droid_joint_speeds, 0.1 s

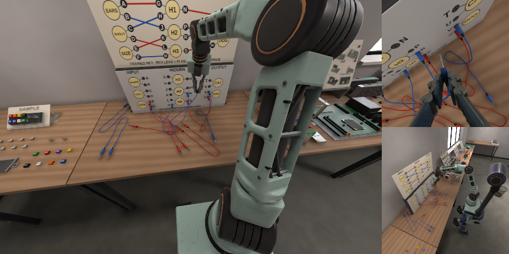R joints 23 23 35 86 -20 60 34, 609 9 225, 28 -4 -96, -31 -95 -5, 12. Torso joints 236. Base. Head -7 47. Camera -1 125 592, 67 -9 -73, -13 -99 0

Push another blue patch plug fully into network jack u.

[0.68, 0.30, 0.41, -0.14, -0.06, -0.02, -1.30, 1.00, 0.010, 0.000, 0.000, 0.00, 0.00, 0.00]
